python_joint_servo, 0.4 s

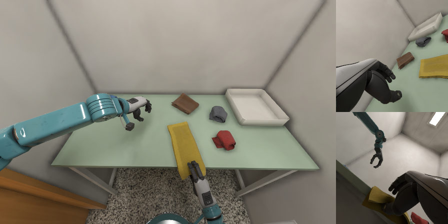R joints 2 37 -74 98 -110 -75 125, 325 -123 812, 90 17 -39, 38 8 92, 38, tips 15 20 125, 21 72 125, 4 73 125. L joints 71 40 -75 112 38 -53 43, 535 66 956, 21 -14 -97, -79 55 -26, 35, tips 15 -22 124, 21 -72 125, 4 -72 125. Torso joints 309. Base. Head -5 46. Camera 148 -7 1366, 69 -6 -72, -9 -100 0
right.servo_j([0.037, 0.649, -1.299, 1.715, -1.926, -1.316, 2.185])
right.gripper.move(0.038)
right.move_thumb(0.015, 0.020, 0.125)
right.move_index(0.021, 0.072, 0.125)
right.move_middle(0.004, 0.073, 0.125)
left.servo_j([1.240, 0.697, -1.316, 1.947, 0.657, -0.922, 0.759])
left.gripper.move(0.035)
left.move_thumb(0.015, -0.022, 0.124)
left.move_index(0.021, -0.072, 0.125)
left.move_middle(0.004, -0.072, 0.125)
torso.move(0.309)
base.move(0.000, 0.000, 0.000)
head.move(-0.088, 0.803)

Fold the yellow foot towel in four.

right.servo_j([0.022, 0.655, -1.299, 1.729, -1.910, -1.309, 2.169])
right.gripper.move(0.023)
right.move_thumb(0.015, 0.027, 0.125)
right.move_index(0.021, 0.064, 0.125)
right.move_middle(0.004, 0.064, 0.125)
